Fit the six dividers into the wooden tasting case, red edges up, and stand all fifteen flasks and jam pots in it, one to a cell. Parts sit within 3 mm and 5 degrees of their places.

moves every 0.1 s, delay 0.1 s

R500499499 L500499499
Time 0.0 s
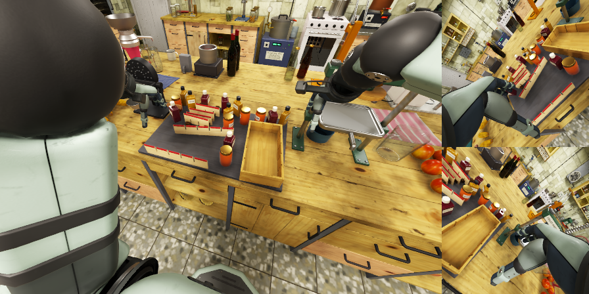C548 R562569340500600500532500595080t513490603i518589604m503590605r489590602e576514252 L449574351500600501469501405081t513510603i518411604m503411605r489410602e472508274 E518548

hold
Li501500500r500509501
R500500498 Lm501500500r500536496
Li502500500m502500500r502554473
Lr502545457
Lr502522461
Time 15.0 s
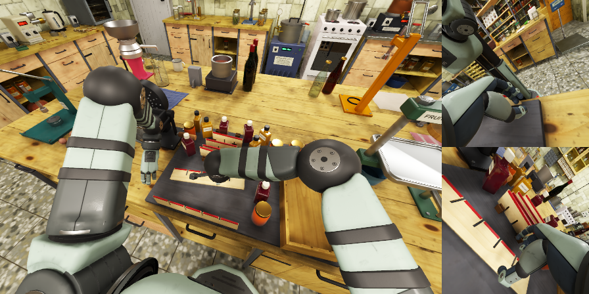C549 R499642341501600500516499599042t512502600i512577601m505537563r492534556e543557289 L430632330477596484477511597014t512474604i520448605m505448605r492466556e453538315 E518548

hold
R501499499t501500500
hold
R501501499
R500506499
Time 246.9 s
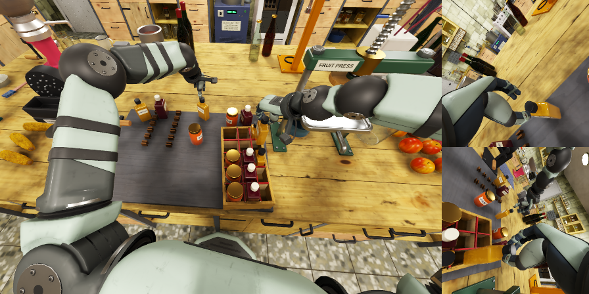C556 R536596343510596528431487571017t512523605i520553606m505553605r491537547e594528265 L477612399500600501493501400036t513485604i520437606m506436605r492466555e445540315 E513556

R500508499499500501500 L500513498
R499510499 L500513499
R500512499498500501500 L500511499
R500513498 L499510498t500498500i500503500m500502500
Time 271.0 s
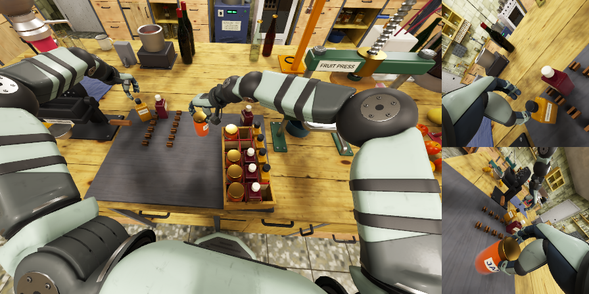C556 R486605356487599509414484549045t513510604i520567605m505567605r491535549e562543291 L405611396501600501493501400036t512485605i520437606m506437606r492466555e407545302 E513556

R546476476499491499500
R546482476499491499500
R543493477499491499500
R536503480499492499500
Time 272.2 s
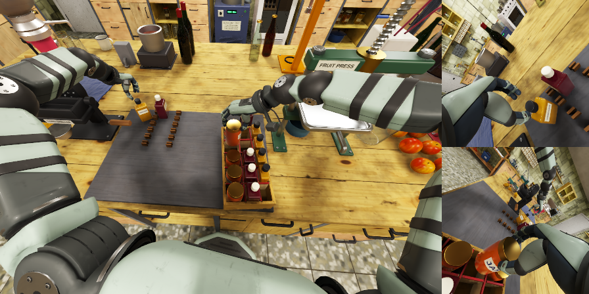C556 R511603343487599505407486533045t513510604i520567605m505567605r491536547e584538281 L405611396501600501493501400036t512485605i520437606m506437606r492466555e406545303 E513556

R501502499 L501505498
R501505499 L501510497
R501508498501500501500 L501512497
R501510498e504512505 L501512498
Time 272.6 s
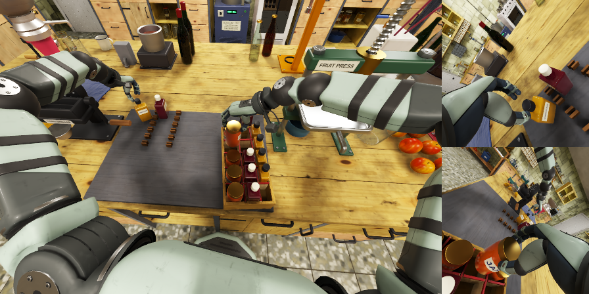C556 R511605343487599505407486533045t513510604i520567605m505567605r491536547e584539281 L405615396501600501493501400036t512485605i520437606m506437606r492466555e406547303 E513556

R501512499500500501500e502513506 L501511498500500500500
R501514499500500501500 L501509499t500497500i500503500m500502500
R501518499 L501506499t500494500i500507500m500506500
R500520498 L501502498
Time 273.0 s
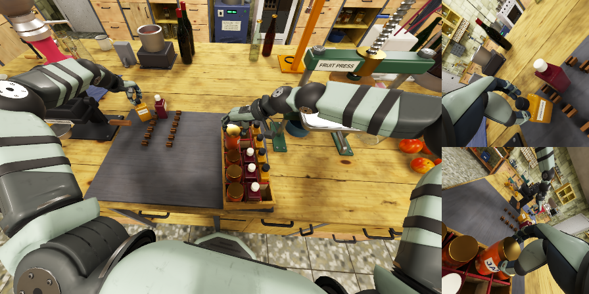C556 R511612343486599506407485533045t513510604i520567605m505567605r491536547e585544283 L405620396501600501493501400031t513482605i520439606m506439606r492466555e406549304 E513556

R501523498 Lt500495500i500507500m500506500
R501523498 L500499498t500495500i500507500m500506500
R501521499 Lt500495500i500507500m500506500
R501518499t500512499i500495500m500494499 Lt500500499i500502500m500506500
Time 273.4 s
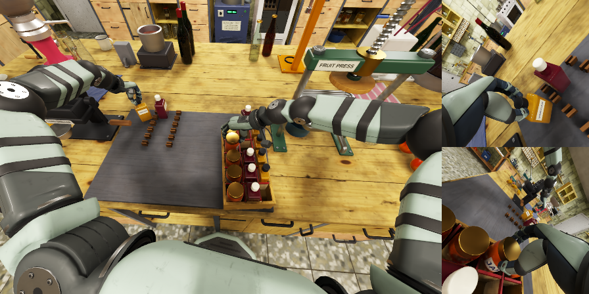C556 R511623343486599505407485533045t513510604i520567605m505567605r491536547e585549286 L405620396501600501493501400020t513478605i520446606m506446606r492466555e405549304 E513556

R500512499t500504500i500498500m500498500 Lt500498499i499504499m500502499
R500506498t500499500i500501500m500501500 Lt501492498i499506498m499503498
R501501498 Lt501486497i499508498m499504498r500500498
Ri500501500m500501500 L501499498t501484496i499508497m500505498
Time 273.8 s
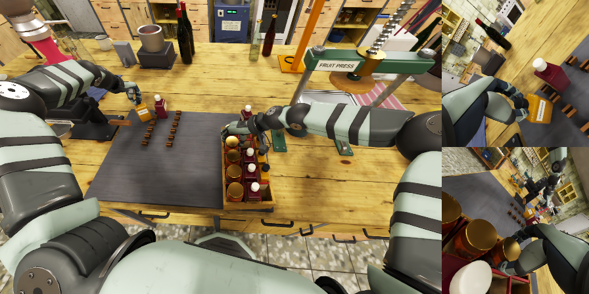C556 R511627343486599506407485533048t513508604i520568605m505568605r491536547e584551287 L405620396501600501493501400018t513478605i520448606m505448605r492466555e405549304 E513556

Rt500499500i500501500m500501500 Lm500505498r500500497
Rt500497500i500503500m500503500 Li498509497
Rt500493500i500507500m500508500r500499502 Lt502488497i498507498m500504498r500500498
Rt500495500m500507500r500499504 Lr500500498
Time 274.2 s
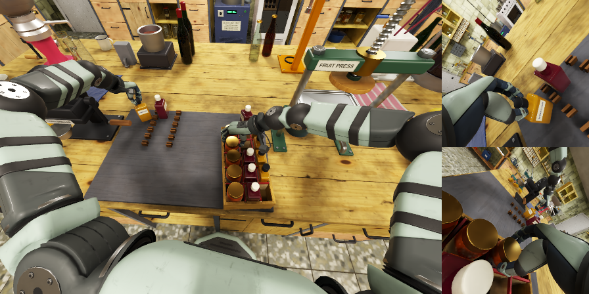C556 R511627343486599506407485533054t513505605i520572605m505571605r491535547e584551287 L405620396501600501493501400017t512477604i520448606m505448605r492466552e406550304 E513556

R501500499t500498500r500498505 Lr500500498
R501499499r500499505 L501497498r500500498
R501492499r500500504 L501490498
R501484498r500500503 L501480499r500499498
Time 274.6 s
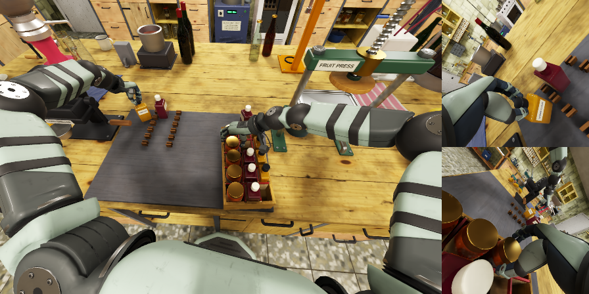C556 R511626343486599505407485533060t513503604i520576605m505576605r491534553e585550287 L405619396501600500493500400018t512477605i520447606m506448605r492466549e406549303 E513556

R502480497 L501465498
R505480496t500498500i500502500m500502500 L501455497t502485496i499509497m499505498
R515481494t500497500i500503500m500503500 L502455497t502484496i499510497m499506498r500499499
R526483492i500503500 L505463496500501500500
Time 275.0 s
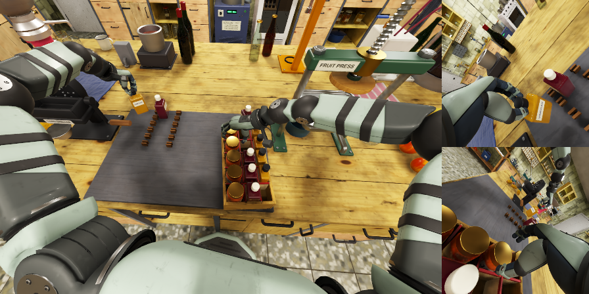C556 R514618342486599506407485533063t512501605i520577605m505577605r491534555e587545283 L405603396501600501493501400017t512477605i521447606m505448605r492465548e408541301 E513556

R537484490e526495480 L514472489500506500500i498510497
R543484488m500501500 L524478481500511500500r499499499e494488487
R545485485 L533482473500515500500
R546486485500500500500 L539484468500517500500
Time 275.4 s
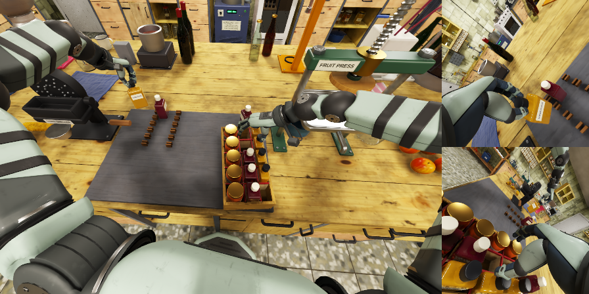C556 R531611337485599506407484533066t512500604i520579605m505579605r491534555e599542272 L414593389501600501478501402017t513477605i521447606m505448605r491464547e405535295 E513556

R546486486 L541487466500518500500
R546487486 L542488467500519500500
R544489487 L542490468499519500500
R540491488 L542491468499519500500
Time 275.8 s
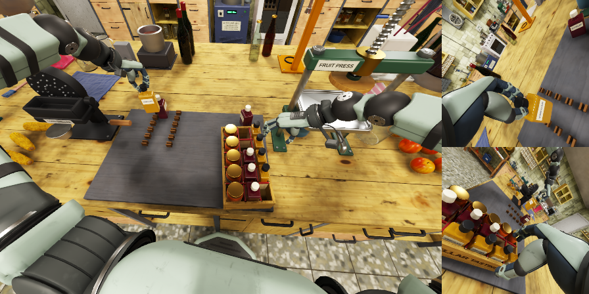C556 R551605331485599506407484533066t512500604i520579605m505579605r491534555e608541260 L432589375501600500452501412017t513477605i521447606m505448605r491464547e401530287 E513556

R530493491 L542491468500519500500e497496492
R520495494 L542491468500519499500
R509497496 L541492468500518499500
L540493468500518500500
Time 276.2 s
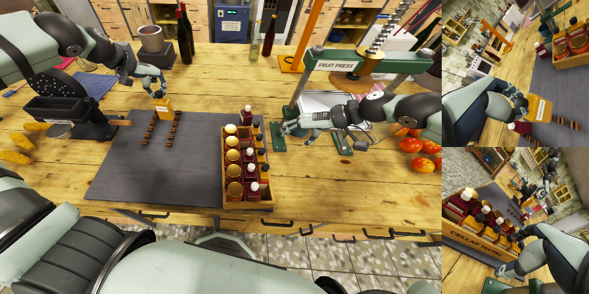C556 R560603329485599506407484533066t512500604i520579605m505579605r491534555e611540255 L451586362501600501429501430017t513477605i521447606m505448605r491464547e400528283 E513556

R500499499 L541493467500519500500
L541493467500519500500
L541494468500519500500
L541495468499518500500
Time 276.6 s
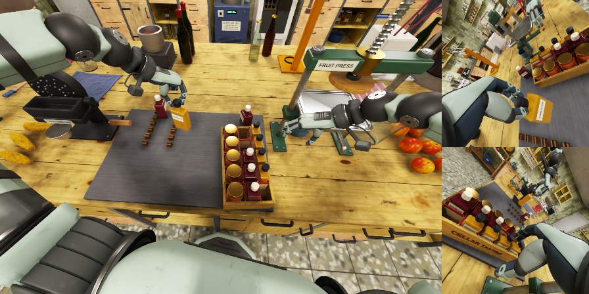C556 R560603329485599505407484533066t512500604i520579605m505579605r491534555e611540255 L469583348500600501412500453017t513477605i521447606m505448605r491464547e403525282 E513556

L541495468499518499500
L541495468500519499500
L541495468500519500500e516495510
L541496467500519500500e519495512
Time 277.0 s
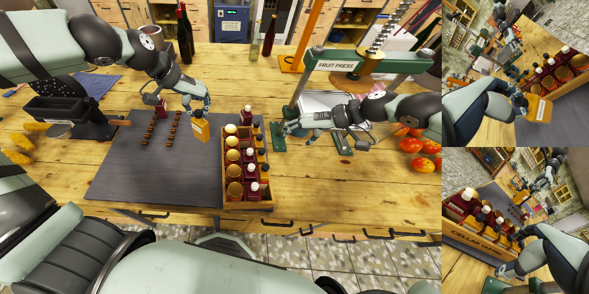C556 R560603329485599505407484533066t512500604i520579605m505579605r491534555e611540255 L489581332500600501401500483017t513477605i521447606m505448605r491464547e409521285 E513556

L540497468500518499500
L540497468500518499500
L541497467500519500500
L541498468500519500500
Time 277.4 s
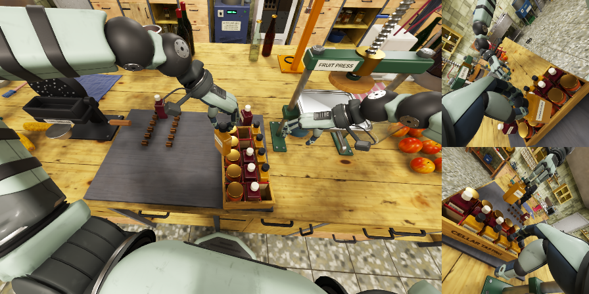C556 R560603329485599506407484533066t512500604i520579605m505579605r491534555e611540255 L505581320500600501400500508017t513477605i521447606m505448605r491464547e420518290 E513556

L540499468500518499500
L540500468500518499500
L540501468500519500500
L539503469500518500500
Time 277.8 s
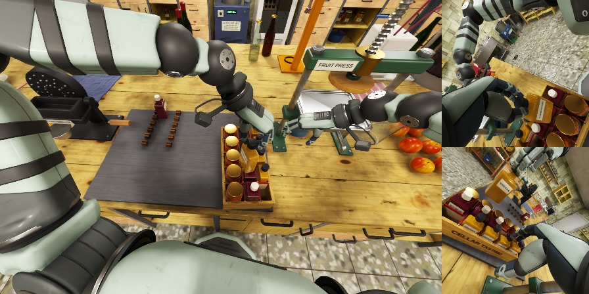C556 R560603329485599506407484533066t512500604i520579605m505579605r491534555e611540255 L525582305500600501408499539017t513477605i521447606m505448605r491464547e435516294 E513556

L535506472500516499500
L529510476500513499500t501485495i497511496m501505498
L516517485500508500500
L505523494500503500500
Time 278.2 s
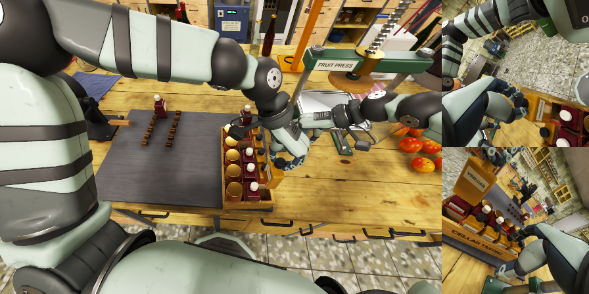C556 R560603329485599506407484533066t512500604i520579605m505579605r491534555e610540255 L536587297500600501416499554017t512477605i520447606m506448605r491464547e449517297 E513556

L499523499e507511512
L498519500500500499500e504510511
L498510499
hold
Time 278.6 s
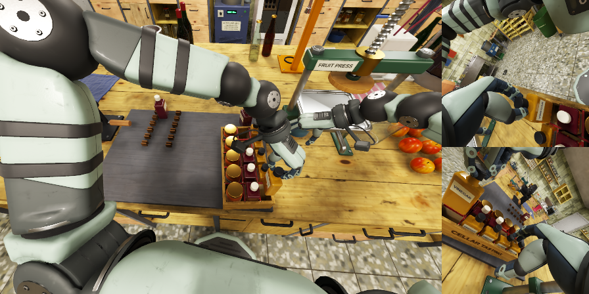C556 R560603329485599505407484533066t512500604i520579605m505579605r491534555e610540254 L536595297500600501416500554017t512477604i520448606m506448605r491464547e451520300 E513556

hold
hold
hold
L499499500
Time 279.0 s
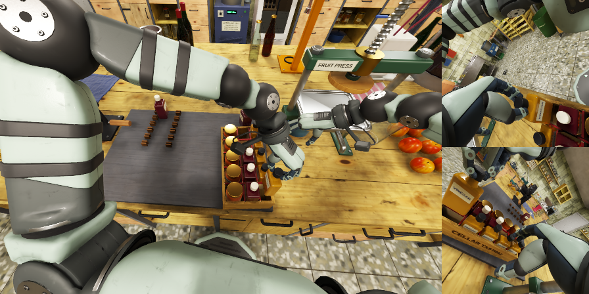C556 R560603329485599506407484533066t512500604i520579605m505579605r491534555e610540255 L536595297500600501416500554017t512477604i520448606m506448605r491464547e451520301 E513556

R498499500
R497499500
hold
hold
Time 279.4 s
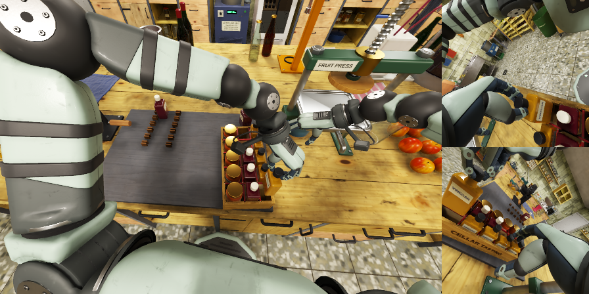C556 R559603329485599506407484533066t512500604i520579605m505579605r491534555e610540255 L536595297500600501416500554017t512477604i520448606m506448605r491464547e451520300 E513556

hold
L498502499
L498505498
L498508498
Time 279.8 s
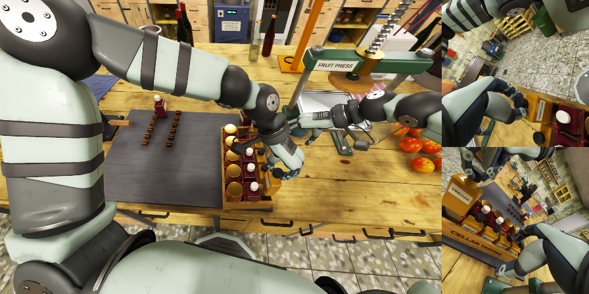C556 R559603329485599506407484533066t512500604i520579605m505579605r491534555e610540255 L536597296500600501416499554017t512477604i520448606m506448605r491464547e451521301 E513556

L498510499
L498512499500499499500
L498514499
L498517499
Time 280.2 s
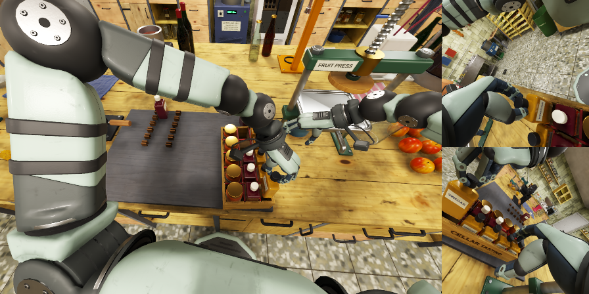C556 R559603329485599506407484533066t512500604i520579605m505579605r491534555e610540255 L536603297501600501415500553017t512477604i520448606m506448605r491464547e453523303 E513556

L498520499
L498523499
L499524499
L499522499
